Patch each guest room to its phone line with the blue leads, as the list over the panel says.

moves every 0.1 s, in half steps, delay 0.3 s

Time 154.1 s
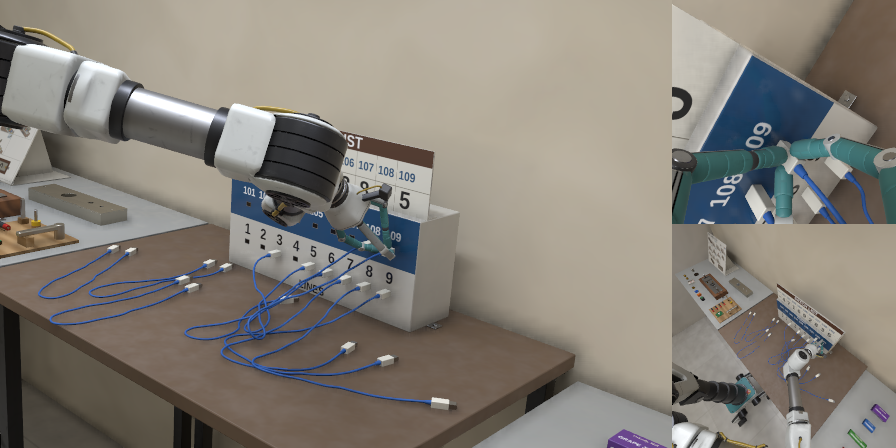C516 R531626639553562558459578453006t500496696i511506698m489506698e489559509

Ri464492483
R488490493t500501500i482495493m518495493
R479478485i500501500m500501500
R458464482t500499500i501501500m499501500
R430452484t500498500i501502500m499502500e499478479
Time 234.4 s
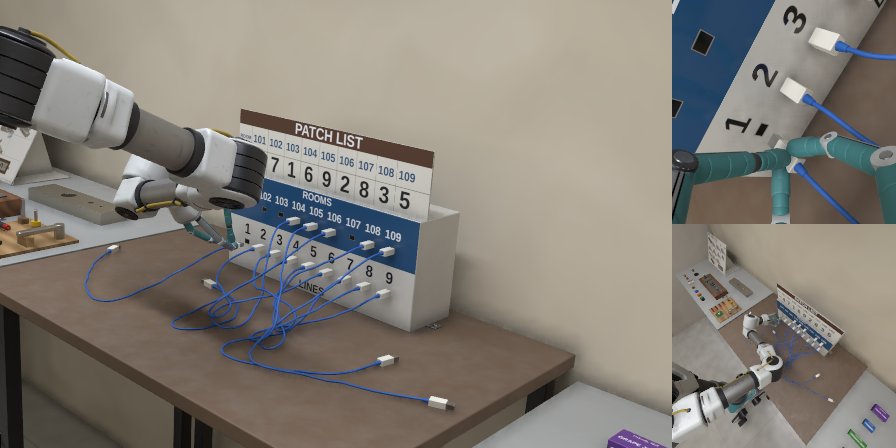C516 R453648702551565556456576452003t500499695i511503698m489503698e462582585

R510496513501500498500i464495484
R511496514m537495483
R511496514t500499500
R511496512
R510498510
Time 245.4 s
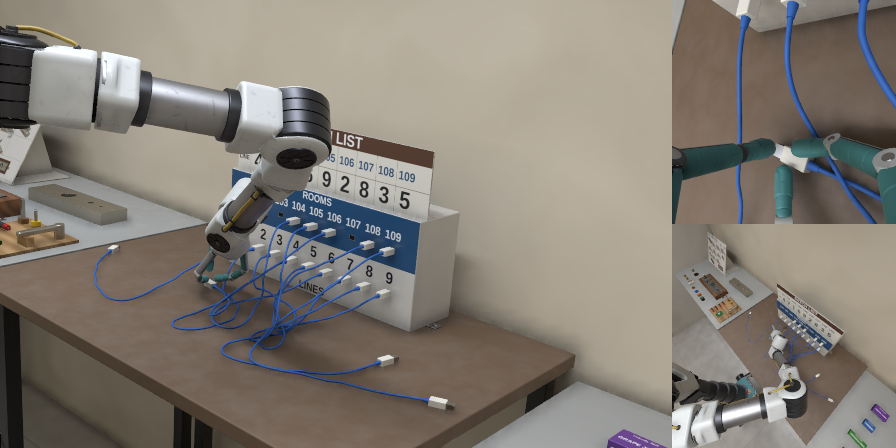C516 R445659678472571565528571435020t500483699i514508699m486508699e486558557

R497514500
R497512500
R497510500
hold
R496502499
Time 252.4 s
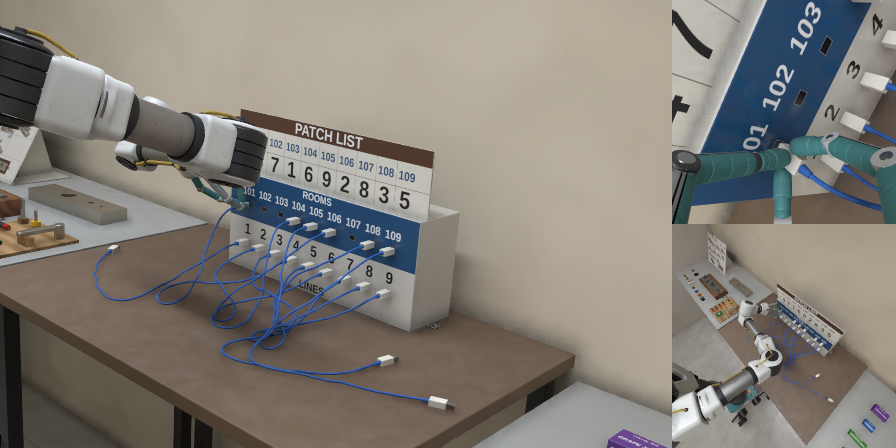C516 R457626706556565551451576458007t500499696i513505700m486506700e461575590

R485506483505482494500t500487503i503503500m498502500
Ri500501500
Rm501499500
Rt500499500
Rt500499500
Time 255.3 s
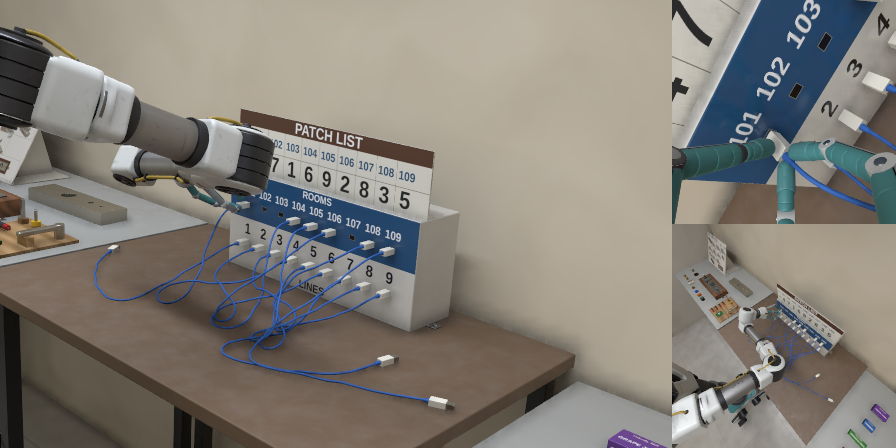C516 R455626704555558560460581457012t500485699i508507701m492507701e465577585

hold
R512494510
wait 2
R499498502496500505500i498496499m502496499
R488500493490498510500i500499500m500499500
R480492486490498510500t500499500i501501500m499501500
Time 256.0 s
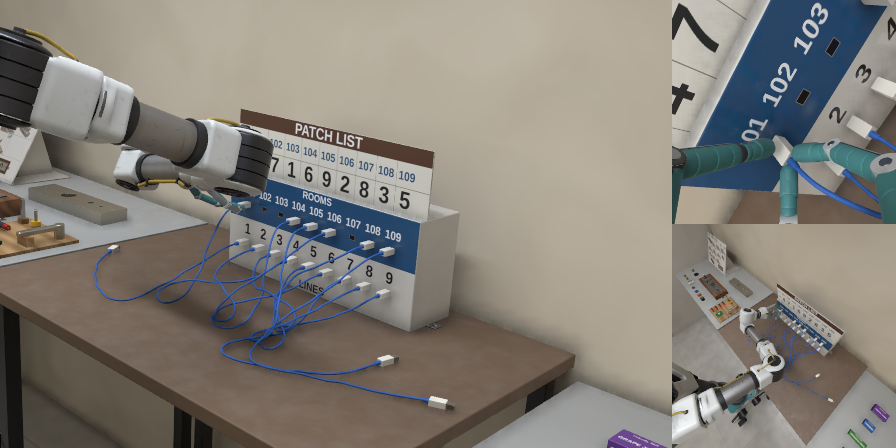C516 R456626705556555561462583459016t500485699i508510700m490511700e465578585

R469478478492498507500t500498500i502502500m498502500
R451462475495496503500t500497500i503502500m497502500
R431454480496492502500t500492500i509503500m492502500
R408468500496486502500t500495500i509502500m493501500
R388490520496482502500i506500500m495500500
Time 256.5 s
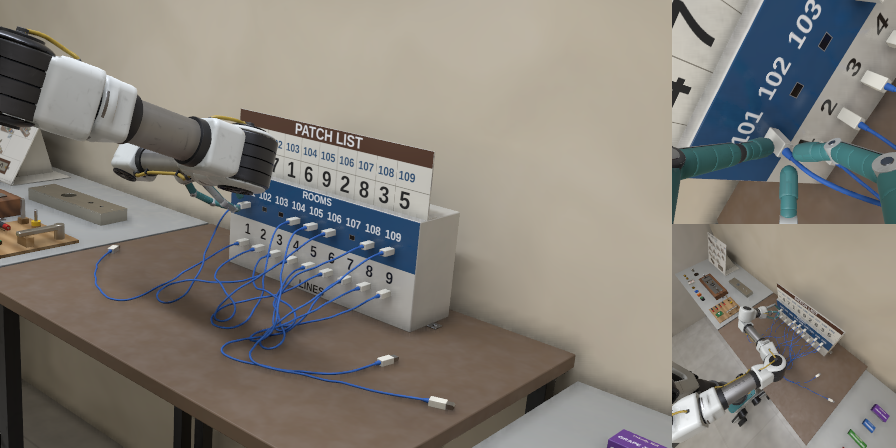C516 R453625702553561559459579455019t500483699i510510700m489511700e466576585

R380520534496480502500
R380542539496480502500m499499500
R383558539496480502500
R388564540496480502500
R389570539495480503500
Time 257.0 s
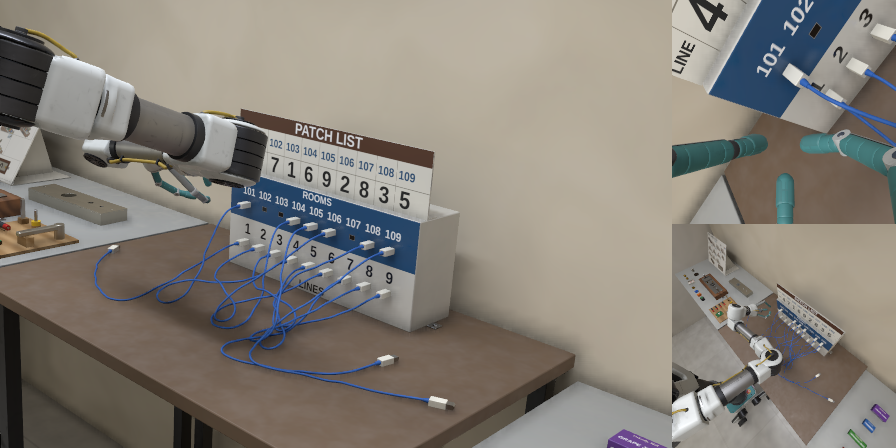C516 R433622704546564562462577449032t500478699i519511700m481512700e461575590

R389570539495480503500
R389570539495478503500
R389570539495478503500
R392570538496478502500
R394572538496480502500
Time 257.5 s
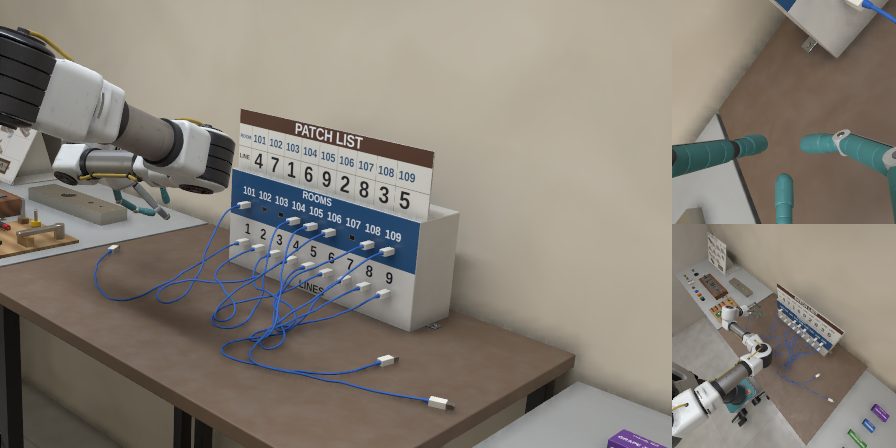C516 R410636713536567565469575441032t500478699i519511700m481511700e448581599

R407568532496480502500
R422560527496482502500
R445548517496484502500
R464536512497486503500
R482522506
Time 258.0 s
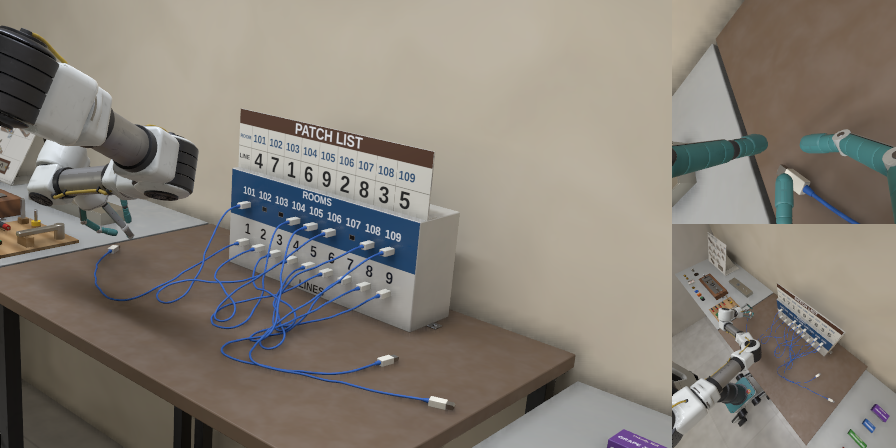C516 R388651721525569567477572435032t500478699i519511700m481511700e433586605

hold
R496500499
hold
hold
hold
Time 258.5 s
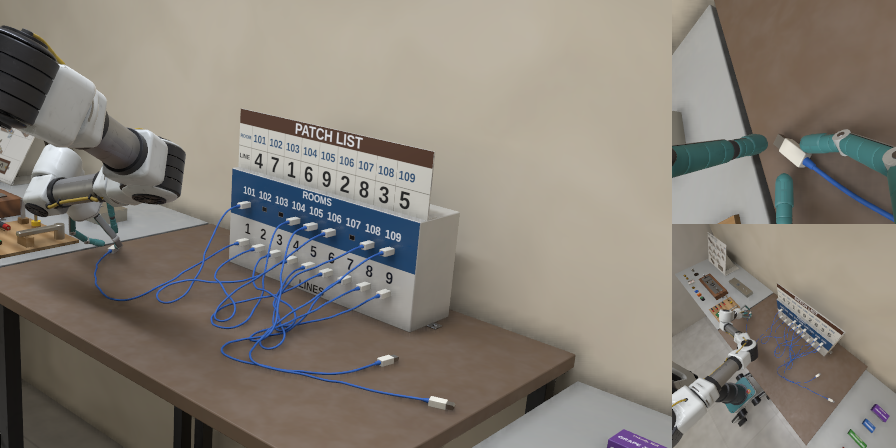C516 R382657723519571568481571432032t500478699i519511700m481511700e427589606

hold
hold
R501498498
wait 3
R502504504500492500500
R505510509500486500500
R507518511500484500500
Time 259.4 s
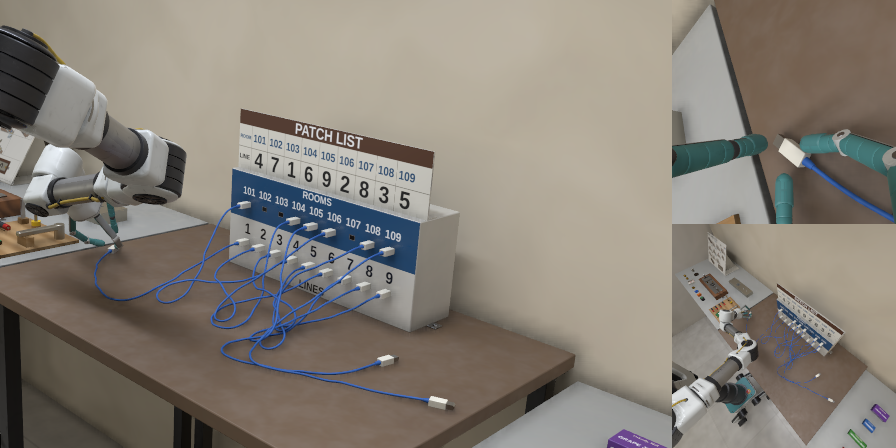C516 R382657723519571568481571432032t500478699i519511700m481511700e428589606

R505518507500486500500
R500516503
R499512502
R497508500
hold
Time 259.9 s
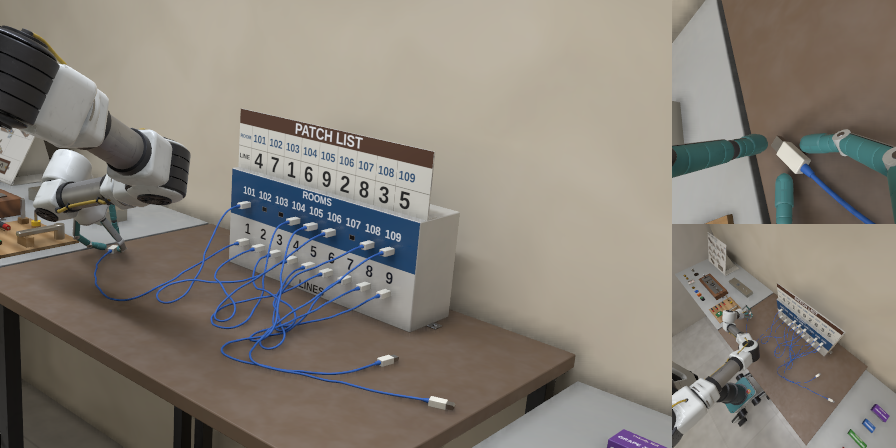C516 R383660724514571569486571431032t500478699i519511700m481511700e430588605

hold
R498500499m500501500
Ri500501500
hold
R498500499t500505500i494498500m506498500
R498502499t500511500i490495500m510495500
R497502500498502499500t500508500i495497500m506497500
Rt500506498i492495497m509495497
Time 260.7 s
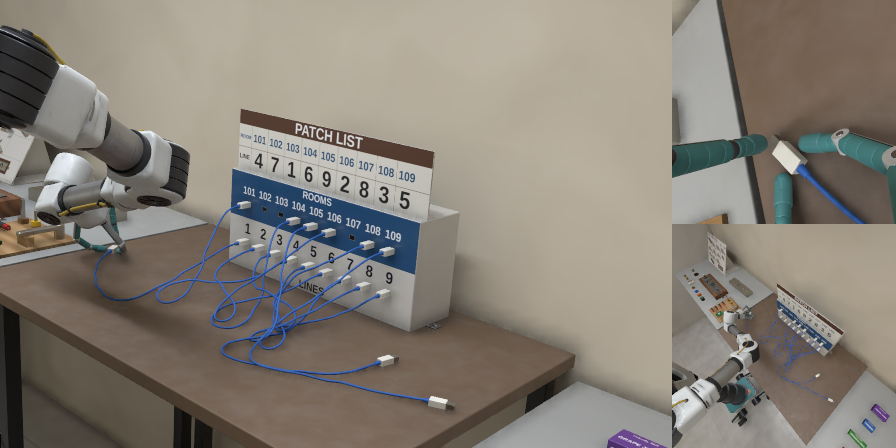C516 R383662725513571570487571431030t500478699i519510700m481510700e429589605

Rt500511495i482490492m518490492
R498500499t500519491i471485485m528485485
Rt500517492i470486485m530486485
Rt500513494i470487485m530487485
Rt500511496i469488485
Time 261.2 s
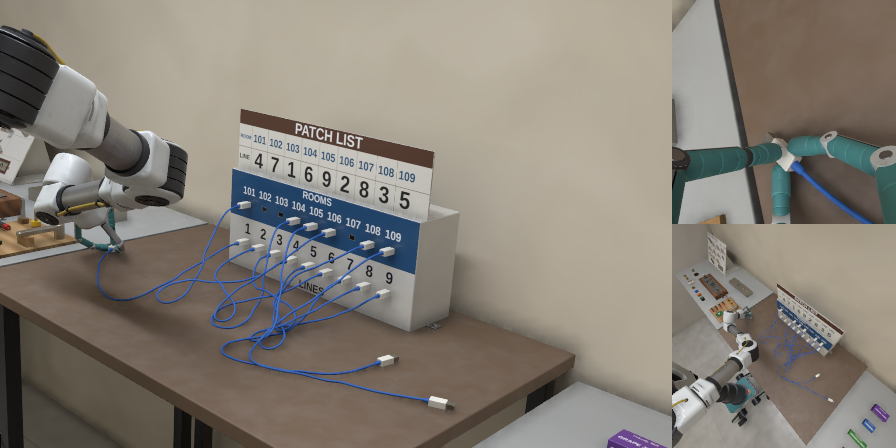C516 R383662725514571569487570430008t500493696i512503698m489503699e429589605

R498496499t500510497m531488485
R498484499
R498468499e512478507
R498444499501502498500
R498420499503506500500
R509398492503512500500i468489485m532489485
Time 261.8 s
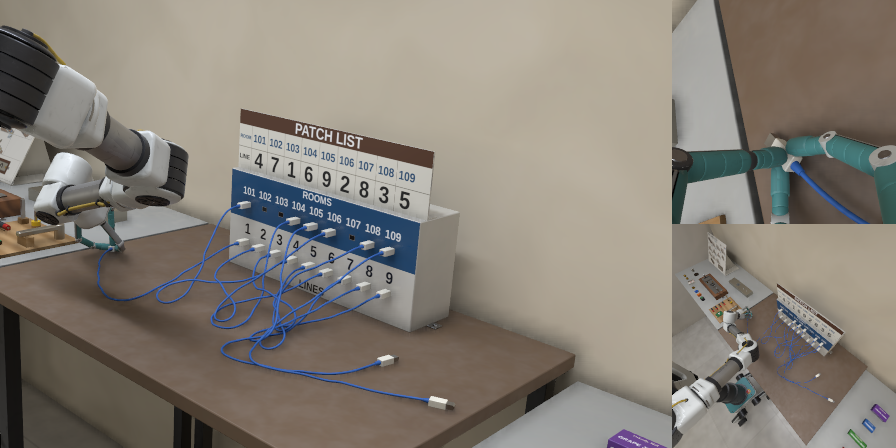C516 R383661724514571569486570430005t500496695i511502698m489502698e429589605

R523382485503516500500
R551388469501518498500
R575406455501518498500
R599432444501518498500t500509497i467489484m532489484
R610450437501518498500
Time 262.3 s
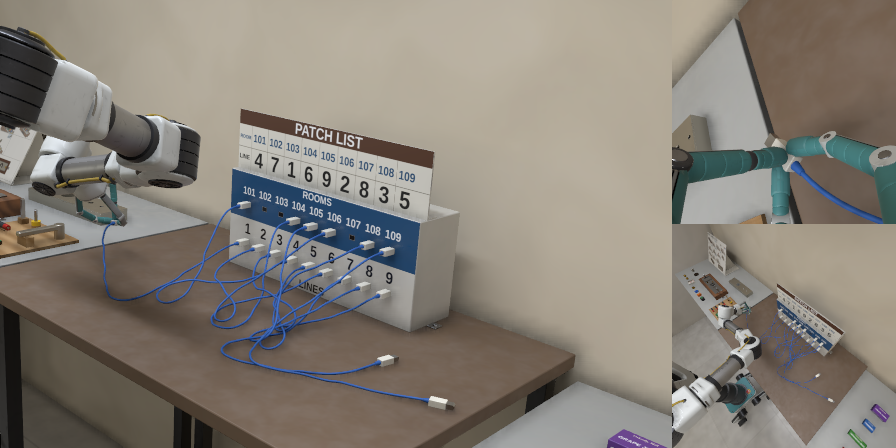C516 R385644723518570569482571432005t500496695i511502698m489503698e433582607

R614460436503518500500
R615464434503518497500t500508497i467490484m533490484
R615466434503520497500
R615466434503520497500
R615468434501520498500
